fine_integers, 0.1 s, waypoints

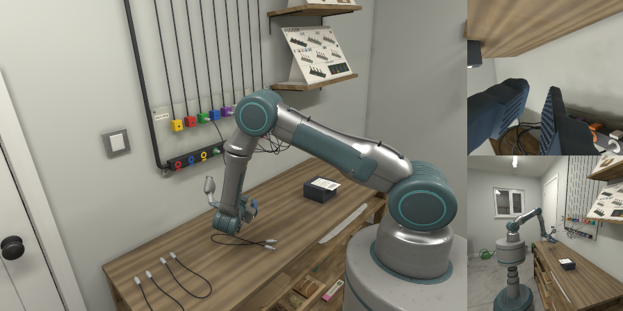R 613 -56 145, 43 -87 -24, 87 33 38, 17. Base. Camera -81 679 716, 67 -66 -35, -72 -69 -9
61271,-5566,14459,12633,13436,-4987,1747,0,0,0

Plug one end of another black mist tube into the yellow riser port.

59410,-5200,13157,14527,13100,-5337,1747,12,84,1
